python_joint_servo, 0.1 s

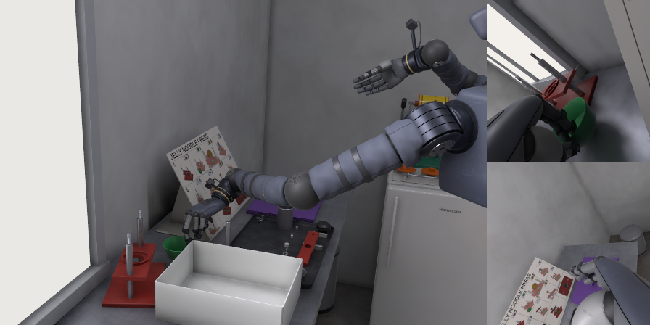R joints 95 12 -64 122 47 -99 162, 458 109 503, 38 84 -38, 81 -50 -30, 96, tips 15 -12 123, 21 106 124, 4 106 125, -13 107 122, -28 104 102. L joints 40 43 -38 54 1 -98 97, 501 630 56, -22 30 -93, 15 -93 -34, 0, tips 15 -40 125, 24 -54 126, 6 -55 125, -11 -43 56, -22 -42 51. Torso joints 849. Base. Camera -732 1150 711, 84 -46 -30, -47 -88 4
right.servo_j([1.651, 0.211, -1.113, 2.129, 0.820, -1.729, 2.835])
right.gripper.move(0.096)
right.move_thumb(0.015, -0.012, 0.123)
right.move_index(0.021, 0.106, 0.124)
right.move_middle(0.004, 0.106, 0.125)
right.move_ring(-0.013, 0.107, 0.122)
right.move_little(-0.028, 0.104, 0.102)
left.servo_j([0.704, 0.758, -0.669, 0.946, 0.017, -1.709, 1.687])
left.gripper.move(0.000)
left.move_thumb(0.015, -0.040, 0.125)
left.move_index(0.024, -0.054, 0.126)
left.move_middle(0.006, -0.055, 0.125)
left.move_ring(-0.011, -0.043, 0.056)
left.move_little(-0.022, -0.042, 0.051)
torso.move(0.849)
base.move(0.000, 0.000, 0.000)

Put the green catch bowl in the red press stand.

right.servo_j([1.652, 0.209, -1.113, 2.129, 0.820, -1.730, 2.836])
left.servo_j([0.692, 0.773, -0.669, 0.945, 0.016, -1.691, 1.678])
left.move_thumb(0.017, -0.055, 0.119)
left.move_index(0.022, -0.045, 0.122)
left.move_middle(0.005, -0.047, 0.121)
left.move_ring(-0.010, -0.042, 0.056)
left.move_little(-0.021, -0.041, 0.051)
